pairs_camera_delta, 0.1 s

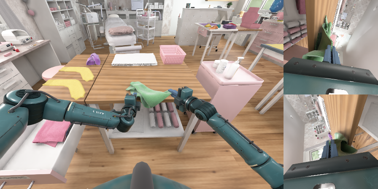R 158 -15 615, -46 -40 79, 3 88 47, 3. L -38 5 629, 14 -51 85, -2 -86 -52, 3. Base. Head 0 40. Camera 1280, 0 -77 -64

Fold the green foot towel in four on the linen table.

R: position x=+0 y=-15 z=-13 rotation rx=-3.5 ry=+1.5 rz=+1.3 grip=-3 | L: position x=-7 y=-20 z=-16 rotation rx=-4.0 ry=+1.5 rz=+0.6 grip=-2
